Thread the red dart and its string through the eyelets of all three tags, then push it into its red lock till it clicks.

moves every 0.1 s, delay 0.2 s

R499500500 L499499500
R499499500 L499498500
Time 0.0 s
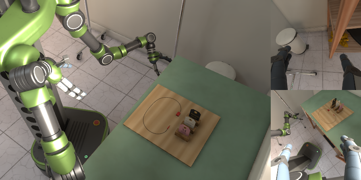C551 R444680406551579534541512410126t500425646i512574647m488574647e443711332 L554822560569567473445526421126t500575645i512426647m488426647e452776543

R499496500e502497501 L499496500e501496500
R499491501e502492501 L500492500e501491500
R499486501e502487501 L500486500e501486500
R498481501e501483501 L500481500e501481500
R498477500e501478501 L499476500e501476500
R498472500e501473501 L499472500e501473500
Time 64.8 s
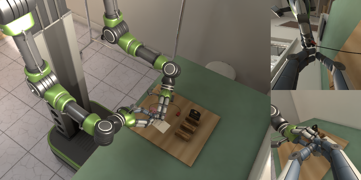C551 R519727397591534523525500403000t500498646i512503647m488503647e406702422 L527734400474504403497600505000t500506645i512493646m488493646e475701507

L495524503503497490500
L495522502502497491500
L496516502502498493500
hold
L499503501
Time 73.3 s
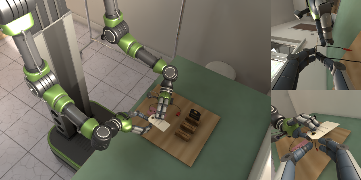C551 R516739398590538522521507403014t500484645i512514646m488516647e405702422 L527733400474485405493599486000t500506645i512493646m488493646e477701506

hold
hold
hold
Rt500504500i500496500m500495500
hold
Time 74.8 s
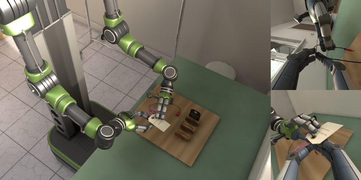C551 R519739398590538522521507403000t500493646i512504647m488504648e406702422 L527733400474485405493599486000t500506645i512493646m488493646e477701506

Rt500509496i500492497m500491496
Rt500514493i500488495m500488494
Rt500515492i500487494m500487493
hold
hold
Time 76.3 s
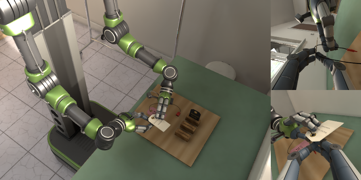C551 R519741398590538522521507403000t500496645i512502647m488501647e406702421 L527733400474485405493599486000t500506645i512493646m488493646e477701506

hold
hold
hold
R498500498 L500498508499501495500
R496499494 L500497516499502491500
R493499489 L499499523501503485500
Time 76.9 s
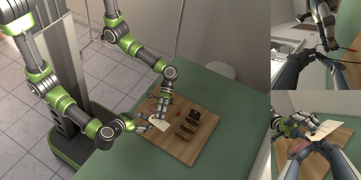C551 R518741398590538522521507403000t500496645i512502647m488501647e406702421 L527733400474485405493599486000t500506645i512493646m488493646e477701507

R491499486 L497502526503504480500
R490498486 L496508526506505476500
R491495487499500500500 L495512525508506473500
R493490491499499499500 L495516524509506472500
R496486495498499499500 L495518523511506472500
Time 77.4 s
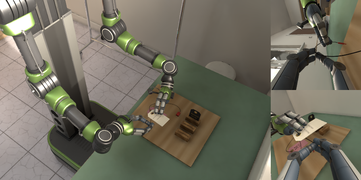C551 R516741394590538523521508403000t500496645i512502647m488501647e407702421 L527735409467495406516598489000t500506645i512493646m488493646e471702511

R498483498498499498500 L495519523515504476500
R499481500497499498500 L495519524519501480500
R499481500497499497500 L496519524522497485500
R499481501497498497500 L497518522523495490500
R499481501 L499515515521492495500
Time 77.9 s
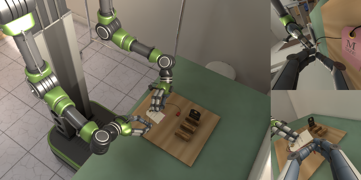C551 R515735392590537522522504403000t500496645i512502647m488501647e406702421 L525743418465524410547588505000t500506645i512493646m488493646e464702516

R499481501498498498500 L499512508519491499500t500492496i500508496m500506497
R499483500498499498500 L500508503513492500500t500497499i500503499m500502499
R499487500 Lt500501500i500499500m500499500
R499491500 Lt500502500i500498500m500498500
L500500501t500503500i500497500m500497500
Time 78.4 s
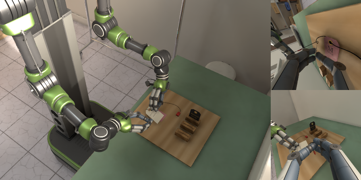C551 R515728392591535523525501403000t500496645i512502647m488501647e406702421 L525749423475548416550580531000t500507645i512493646m488493646e462701518

L501499503t500504500i500496500m500496500
L504499505t500507500i500494500m500494500
L508499509
L511498512
L513493514
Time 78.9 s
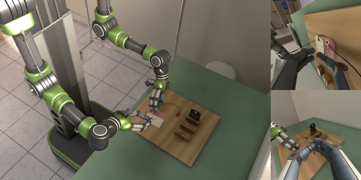C551 R514727392591535523525500403000t500496645i512502647m488501647e406702421 L526749424476550417550580533008t500513645i512487646m488487646e462702517

L513488514499499501500
L514484513495493505500
L515482511490486510500
L515483508485478515500
L515484505481472520500
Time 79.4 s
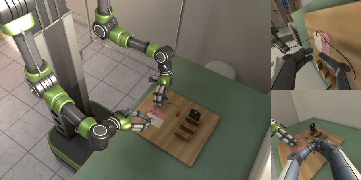C551 R515727392591535523525500403000t500496645i512502647m488501647e406702421 L531746428477548415548581533013t500516645i512485646m488485646e463702517

L514486503479469523500
L513487502478467526500
L513489500478468528500
L513490500478468529500
L514492498479469530500
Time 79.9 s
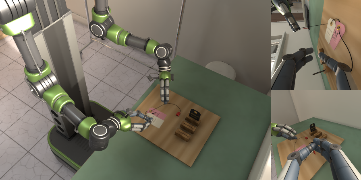C551 R514727392591535523525500403000t500496645i512502647m488501647e406702421 L538739429504520402510597520013t500516645i512485646m488485646e456701519

L513494498480470532500
L512496496480471533500
L512497496481472534500
L512499495481473534500
L512501494481474535500
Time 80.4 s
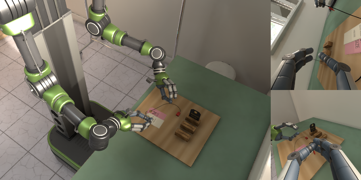C551 R515727392591535523525500403000t500496645i512502647m488501647e406702421 L544736428540503408466593488013t500516645i512485646m488485646e453700521

L512503493481475536500
L512504492481476537500
L512505491482477537500
L512507491482478538500
L512507491482478538500
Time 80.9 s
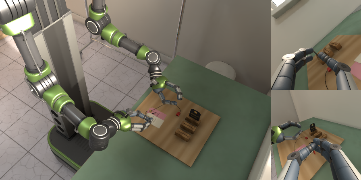C551 R515727392591535523525500403000t500496645i512502647m488501647e406702421 L550737426567508427438561450013t500516645i512485646m488485646e454700523

L512507491482479538500
L511507491483482535500
L509507493486485530500
L506504495490490520500
hold
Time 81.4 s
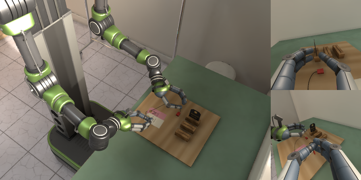C551 R515727392591535523525500403000t500496645i512502647m488501647e406702421 L555740423576528442436517425013t500516645i512485646m488485646e458701521

hold
hold
hold
L499500501500500500500
hold
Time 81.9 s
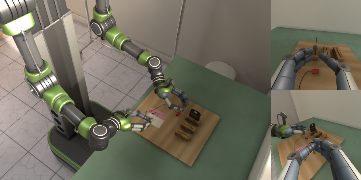C551 R514727392591535523525500403000t500496645i512502647m488501647e406702421 L556741422576537446442500419013t500516645i512485646m488485646e460701520

hold
hold
L506502496
L513505491
L519508487501500500500
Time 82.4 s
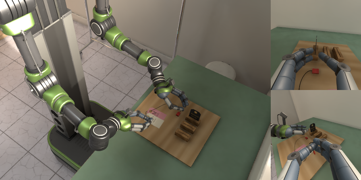C551 R514727392591535523525500403000t500496645i512502647m488501647e406702421 L557742421575537446442500419013t500516645i512485646m488485646e460701520

L521509486
L518508488
L513506491t500496500i500503500m500503500
L507503495i500504500
Lt500496500
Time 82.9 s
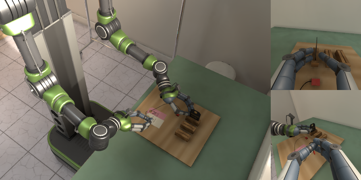C551 R515727392591535523525500403000t500496645i512502647m488501647e406702421 L564745416575538446442500419013t500515645i512485646m488485646e467702514

L501500499t500496500i500504500m500504500
Lt500496500i500504500
Lt500496500i500504500m500503500
Lt500496500i500504500m500504500
Lt500496500i500504500
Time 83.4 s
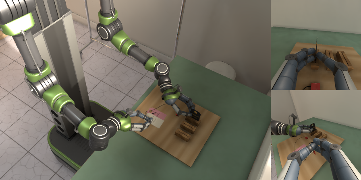C551 R514727392591535523525500403000t500496645i512502647m488501647e406702422 L565746416575538446442500419001t500509645i512491646m488490646e468702513

L499499501t500501500i500499500m500504501
Lt500499500i500501500m500499501
Lt500494497i500504498m500503498
Lt500489495i500508497m500506497
Lt500486493i500511495m500509495
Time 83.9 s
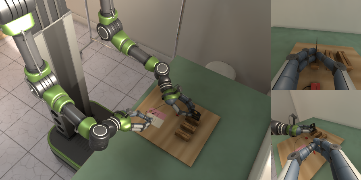C551 R514727392591535523525500403000t500496645i512502647m488501647e406702421 L565745416575538446442500419000t500508646i512492647m488492647e468702513

Lt500488494
hold
L499495501
L499490501
L499485501
L499482501
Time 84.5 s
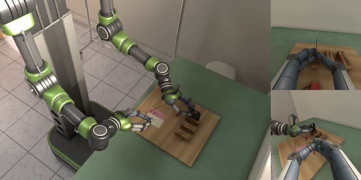C551 R515727392591535523525500403000t500496645i512502647m488501647e406702421 L565745416575538446442500419000t500506645i512493646m488493646e468702513

L494479505501500500500
L487478511504499500500
L476483519508498499500
L466489525512499497500
L465494519516507490500
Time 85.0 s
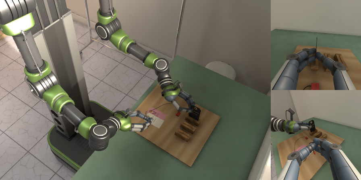C551 R515727392591535523525500403000t500496645i512502647m488501647e406702421 L563738417576539447442502418000t500506645i512493646m488493646e464702516

L470497509519517483500
L476499497521526477500
L480500489523530475500
L482500486523532474500
L483499484523532474500
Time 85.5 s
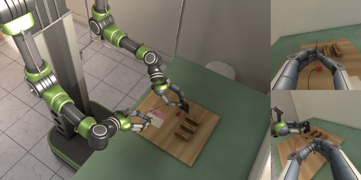C551 R514727392591535523525500403000t500496645i512502647m488501647e406702421 L551736422574537444433531433000t500506645i512493646m488493646e458701522

L482498484523533474500
L482498484523533473500
L483499484523532474500
L484499484522532473500
L485503484516533473500
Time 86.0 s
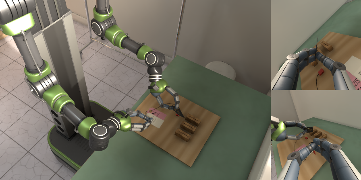C551 R514727392591535523525500403000t500496645i512502647m488501647e406702421 L544736415557534425433571480000t500506645i512493646m488493646e462701519

L486506484509535472500
L487510484502536473500
R500499502 L487512484497538473500
R504500506 L488514484495538473500
R508500511 L488514484493538473500
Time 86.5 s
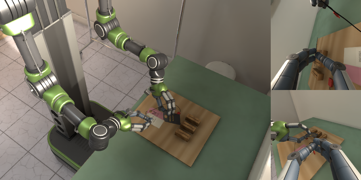C551 R515727392591535523525500403000t500496645i512502647m488501647e406702421 L538738408531530410465592518000t500506645i512493646m488493646e466702515

R511500514 L486513485492536476500
R511499515 L483510487491532481500
R507499512 L482507490492526486500
L483505494494519491500
L488502497496511495500
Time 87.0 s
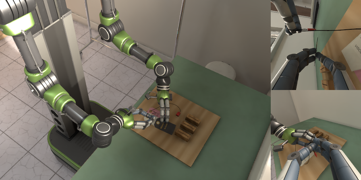C551 R518727396591535523525500403000t500496645i512502647m488501647e406702422 L532743401491516402504599515000t500506645i512493646m488493646e472702509

hold
R500499501
L499499500
hold
hold
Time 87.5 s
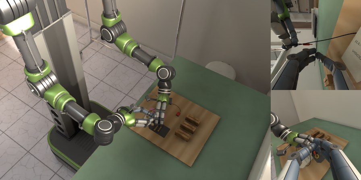C551 R519727397591535523525500403000t500496645i512502647m488501647e406702422 L528744400480512403512599510000t500506645i512493646m488493646e473701508

hold
hold
hold
hold
hold
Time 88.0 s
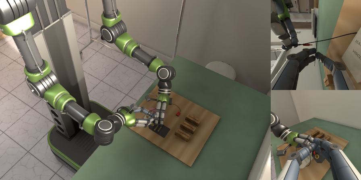C551 R519727397591535523525500403000t500496645i512502647m488501647e406702422 L528743400480512403512599510000t500506645i512493646m488493646e474701508

L499499501
L500498502
L500497503
L500496504
L500496504
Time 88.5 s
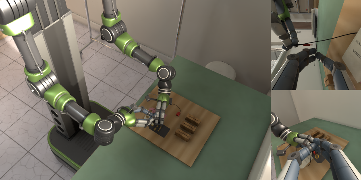C551 R519727397591535523525500403000t500496645i512502647m488501647e406702422 L528743400480512403512599510000t500506645i512493646m488493646e473701508

L500496503
L499497502
hold
hold
hold
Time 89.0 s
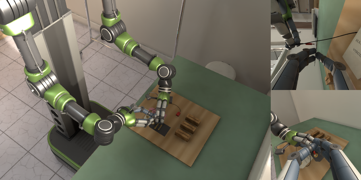C551 R519727397591535523525500403000t500496645i512502647m488501647e406702422 L528742401480512403512599510000t500506645i512493646m488493646e473701509

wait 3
L500498501
L500496501
L500493502
L499491502499501500500
L499490502499501501500
L499489501498501503500
L499487501498502507500
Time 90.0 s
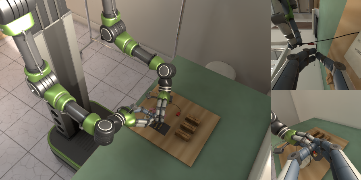C551 R519727397591535523525500403000t500496645i512502647m488501647e406702422 L528740402479512403512599510000t500506645i512493646m488493646e473702509

L499486500497502510500
L498486498497503512500
L498487496496503511500
L498490497497503508500
hold
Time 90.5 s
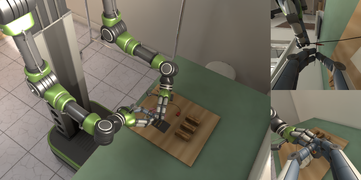C551 R519727397591535523525500403000t500496645i512502647m488501647e406702422 L528735401476506403501600506000t500506645i512493646m488493646e475701508

L499497500
hold
hold
hold
hold
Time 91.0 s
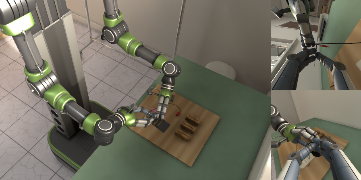C551 R519727397591535523525500403000t500496645i512502647m488501647e406702422 L527733401473503404496600504000t500506645i512493646m488493646e476701507

Rt500511494i500491495m500491495 Lt500489495i500509497m500509496
Rt500502498i500500498m500500498
Rt500492500i500510500m500510500
Rt500488500i500513500m500513500
Rt500487501i500513500m500513500
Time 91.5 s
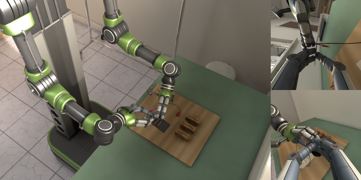C551 R519727397591535523525500403000t500496645i512503646m488503646e406702422 L528733400473503404496600504000t500506645i512493646m488493646e476701507

Rt500492500i500507500m500508500
Rt500497500m500503500
hold
R496500500t500501500
R492499499
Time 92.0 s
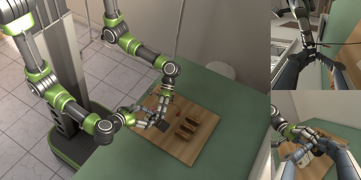C551 R519727397591535523525500403015t500483645i512515646m488515646e406702422 L527733400473503404496600504000t500506645i512493647m488493646e476701507

R484500498
R477502498
R473507498
R474513499
R479519499 L499500501497499501500
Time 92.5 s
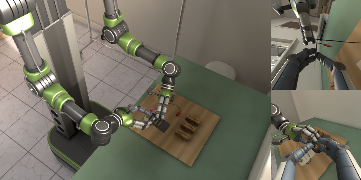C551 R514727396591535523525500403014t500484645i512515646m488515646e403702424 L528733400473503404496600504000t500506645i512493647m488493646e476701507

R487526500 L499501500493499501500
R495529500500500499500 L499501500488499502500
R501527501 L499501500485499502500
R506521501 L500500501486499502500
R510512501
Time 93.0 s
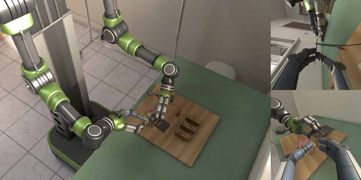C551 R508736396591534523525500403014t500484645i512515646m488515646e401702426 L527733400474495404494600496000t500506645i512493647m488493646e476701507

R510505501
L499500501
hold
hold
hold
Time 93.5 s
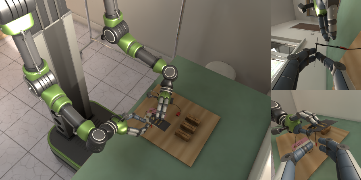C551 R511740396591534523525500403014t500484645i512515646m488515646e403702424 L528733400475485404493599486000t500506645i512493647m488493646e476701507

hold
Li500510495
hold
hold
hold
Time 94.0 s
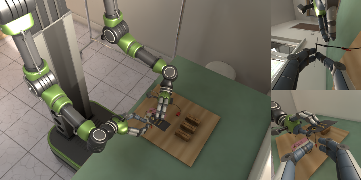C551 R511740396591534523525500403014t500484645i512515646m488515646e403702424 L527733400475485404493599486000t500506645i512493646m488493646e476701507

R505496502502501500500
R511494504505501500500
R516494505
R516497506503501500500
R513500505
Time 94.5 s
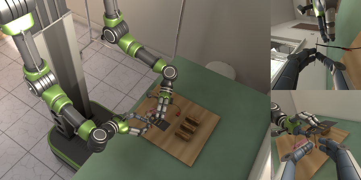C551 R513739396591533523524502403014t500484645i512515646m488515646e404702423 L527733400475485404493599486000t500506645i512493646m488493646e476701507

R510501504
hold
hold
hold
Rt500503500i500496500m500497500
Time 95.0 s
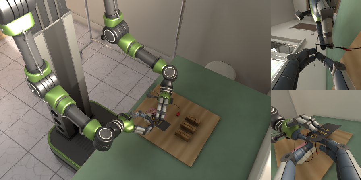C551 R518739398592533523523504403014t500484645i512515646m488515646e406702421 L527733400475485404493599486000t500506645i512493646m488493646e476701507

Rt500504500m500496500
Ri500496500m500496500
Rt500504500i500495500m500496500
Rt500504500m500496500
Rt500504500i500495500m500496500
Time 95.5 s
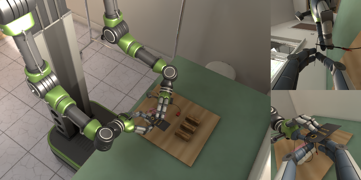C551 R518739398592533523523504403007t500487645i512511646m488512646e406702421 L527733400475485404493599486000t500506645i512493646m488493646e476701507

Rt500504500i500495500m500496500
Rt500504500m500495500
Rt500504500i500495500
Rt500504500i500495500m500495500
Rt500505500i500495500m500495500
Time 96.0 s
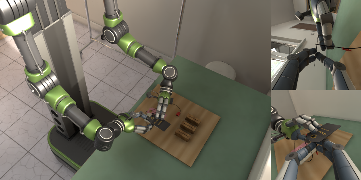C551 R518739398592533523523504403000t500493645i512505647m488506647e406702421 L527733400475485404493599486000t500506645i512493646m488493646e476701507

Rt500502500i500498499m500499500
Rt500507497i500493497m500495498
Rt500512494i500489495m500491496
Rt500515492i500486494m500488494
hold
